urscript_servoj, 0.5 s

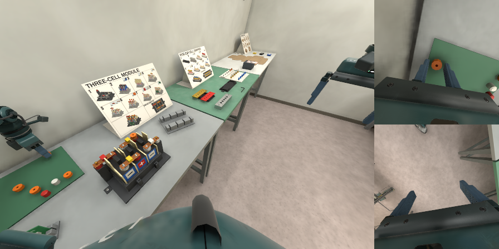R joints 121 63 -101 89 -76 107 -108, 451 -387 297, -1 -1 -100, 71 70 -1, 110. L joints 87 75 -111 48 -74 72 -54, 387 682 29, 0 -1 -100, -41 -91 0, 37. Torso joints 410. Base. Camera 113 8 496, 75 8 -66, 10 -99 0
servoj([2.1125, 1.0983, -1.7658, 1.5503, -1.3326, 1.8726, -1.8839]) # right
rq_move(0) # right
servoj([1.5232, 1.3156, -1.9372, 0.8403, -1.2889, 1.2605, -0.9358]) # left
rq_move(170) # left
set_torso([0.410])
set_base([0.000, 0.000, 0.0000])

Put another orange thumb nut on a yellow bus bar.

servoj([1.5293, 1.3282, -1.9375, 0.8666, -1.3020, 1.2514, -0.9216]) # left
rq_move(255) # left
set_base([0.000, 0.000, -0.0001])
